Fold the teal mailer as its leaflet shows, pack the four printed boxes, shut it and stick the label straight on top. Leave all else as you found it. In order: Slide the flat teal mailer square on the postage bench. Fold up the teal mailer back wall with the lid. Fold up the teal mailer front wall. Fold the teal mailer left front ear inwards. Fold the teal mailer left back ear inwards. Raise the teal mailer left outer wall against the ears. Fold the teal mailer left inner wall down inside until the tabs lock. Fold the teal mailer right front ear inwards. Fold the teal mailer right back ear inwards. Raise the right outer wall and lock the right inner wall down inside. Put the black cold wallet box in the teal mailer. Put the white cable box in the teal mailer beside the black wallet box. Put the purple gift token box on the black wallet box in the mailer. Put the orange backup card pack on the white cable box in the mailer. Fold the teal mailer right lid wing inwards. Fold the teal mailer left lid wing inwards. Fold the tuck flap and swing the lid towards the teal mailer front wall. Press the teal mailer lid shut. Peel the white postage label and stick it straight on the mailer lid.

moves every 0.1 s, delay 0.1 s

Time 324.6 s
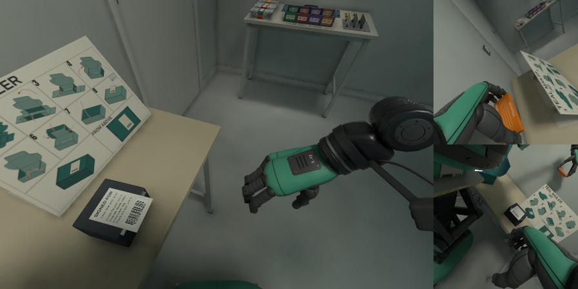C551 R526590284498600499400498495068t515505625i521588625m504587625r487588622l473587610e623544246 L341527313501600503482503402086t516502625i521401626m504402625r487406622l472404607e378500221 E500542

Lt499491501i501504501m499507501 B461512567
B458513572
B455514576
B452514580
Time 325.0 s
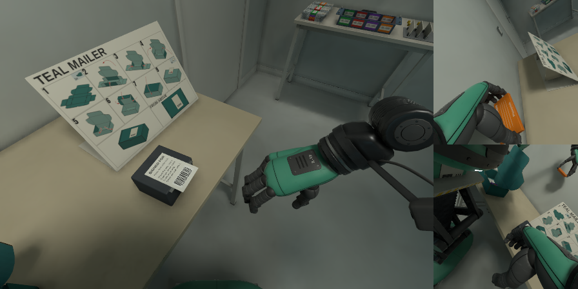C550 R526590284498600499400498495068t515505625i521588625m504587625r487588622l473587610e623544246 L341527313501600503482503402086t515503625i522401626m503402626r487406622l472404607e378500221 E500542

B451514582
B451514583
Lt500493500i499502500m501502499r500501500l500502501 B450514584
B450515584
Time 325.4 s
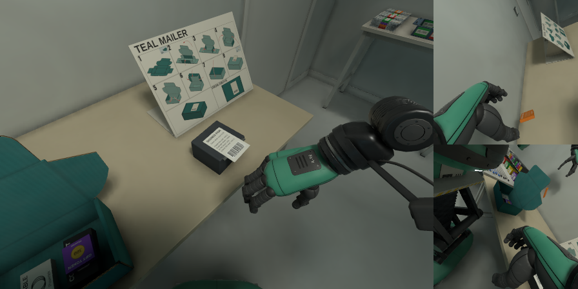C550 R526590285498600500400498495068t515505625i521588625m504587625r487588622l473587610e624544247 L341527313501600503483503402071t515493626i522405627m503409626r487407622l472404607e379500222 E500542

Lt500505498i499498498m501504499r500505500 B513495478
Lt500504499i500498498m500505500l500504502
Lt500501499i500499499m500505500r500505500l500504502
Lt500496500i500503500m500505501r500505500l500504501
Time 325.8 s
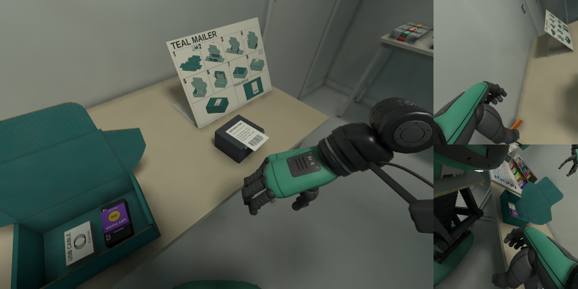C550 R528590286500600501400500495068t515505625i521588625m504588625r487588622l473587610e628544250 L341529314503600505483505402071t515495625i521404625m504414625r487412622l472409608e383501224 E500542

Li500505500m500505500r500505500l500506501
Lt500496500m500505500r500505500l500503500
Lt500496500i500504500m500505500r500505500l500500499
Lt500496500i500504500m500505500r500505500l499497498
